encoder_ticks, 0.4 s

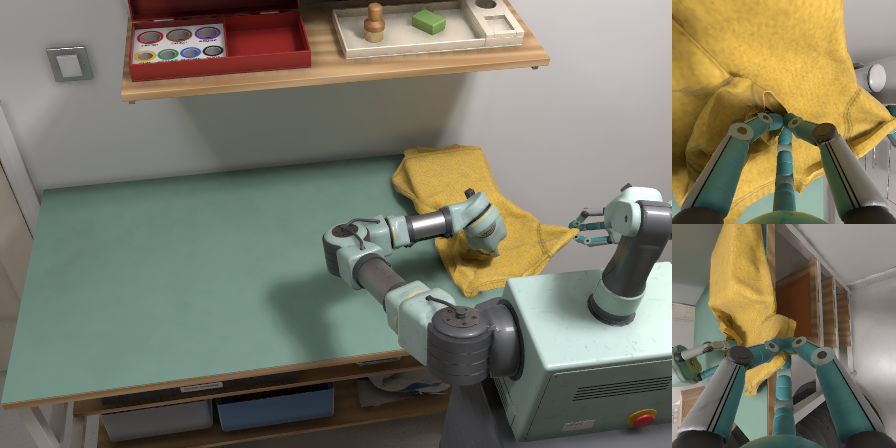R joints 107 64 -140 115 39 -4 -133, 516 -241 838, 54 59 -59, -42 -42 -80, 0, tips 0 -7 147, 6 3 148, -9 5 148. L joints 71 24 -83 111 -154 82 9, 516 -34 820, 40 -40 -82, 43 -71 56, 0, tips 0 6 148, 6 -6 147, -9 -4 148. Torso joints 285. Base. Camera -551 503 1993, 70 -11 -70, -14 -99 1
3267,2779,460,3360,2496,2002,537,0,0,-7,147,6,3,148,-9,5,148,2853,2320,1103,3317,298,2981,2151,0,0,6,148,6,-6,147,-9,-4,148,285,0,0,2048

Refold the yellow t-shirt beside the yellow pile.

3268,2779,459,3361,2496,2002,537,38,0,20,129,-26,-15,118,26,-15,118,2851,2321,1102,3318,293,2979,2152,0,0,10,144,6,-4,142,-7,-4,142,285,0,0,2048
